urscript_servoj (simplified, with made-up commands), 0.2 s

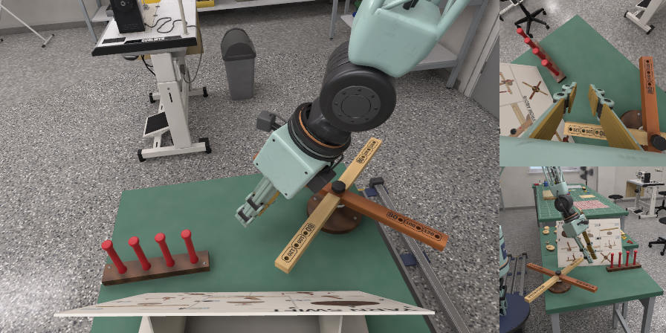R joints 35 39 122 -12 -8 26, 687 -443 124, 39 -23 -89, -72 -68 -14, 33. Torso joints 153. Camera 718 -30 623, -5 -73 -68, -99 12 -5
servoj([0.6056, 0.6841, 2.1293, -0.2117, -0.1432, 0.4563])
rq_move(208)
set_torso([0.153])

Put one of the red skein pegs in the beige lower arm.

servoj([0.5932, 0.7079, 2.1379, -0.2935, -0.2426, 0.3882])
